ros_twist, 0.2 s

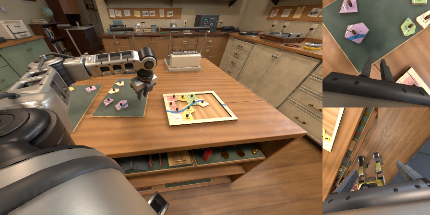R 306 -153 331, 0 0 -100, 0 -100 0, 110. L 403 412 78, 5 34 -94, 99 -15 0, 24. Base. Head 38 41. Camera 106 52 396, 59 47 -66, 62 -78 0

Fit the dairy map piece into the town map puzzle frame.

right_twist: {linear: {x: 0.000, y: 0.000, z: 0.000}, angular: {x: 0.00, y: 0.00, z: 0.00}}
right_gripper: {position: 0.110}
left_twist: {linear: {x: -0.153, y: 0.169, z: 0.003}, angular: {x: 0.10, y: 0.00, z: 0.46}}
left_gripper: {position: 0.024}
cmd_vel: {linear: {x: 0.000, y: 0.000}, angular: {z: 0.00}}
head: {pan: 0.00, tilt: 0.00}
